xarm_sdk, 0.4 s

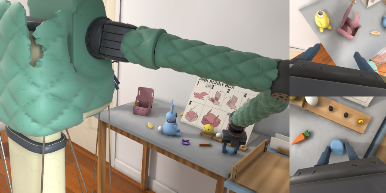R 623 -482 17, 30 20 -93, 57 -82 0, 47. L 631 319 162, 40 -41 -82, -73 -69 -1, 110. Camera -674 -981 707, 73 60 -32, 65 -76 6
right.set_servo_cartesian([622.8, -481.9, 16.6, 179.9, -21.0, 34.9])
right.set_gripper_position(366)
left.set_servo_cartesian([631.4, 318.7, 162.5, -179.6, -35.0, -47.0])
left.set_gripper_position(850)

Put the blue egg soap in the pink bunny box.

right.set_servo_cartesian([623.6, -482.1, 16.2, 180.0, -21.0, 34.8])
right.set_gripper_position(320)
left.set_servo_cartesian([631.5, 318.8, 162.3, -179.6, -35.0, -47.0])
